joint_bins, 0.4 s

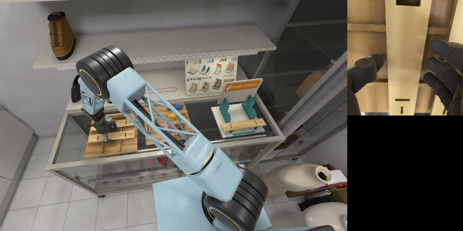R joints -40 59 2 88 -5 32 49, 616 491 944, 2 0 -100, 100 -7 2, 66, tips 0 -46 176, 30 44 178, 0 43 178, -30 44 178. Torso joints 727. Base. Head -12 53. Camera 12 189 1870, 59 -12 -80, -20 -98 0

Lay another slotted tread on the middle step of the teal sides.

128 130 128 128 128 125 128 109 128 128 128 128 128 128 128 128 128 128 128 128 128 128 128 128 128 128
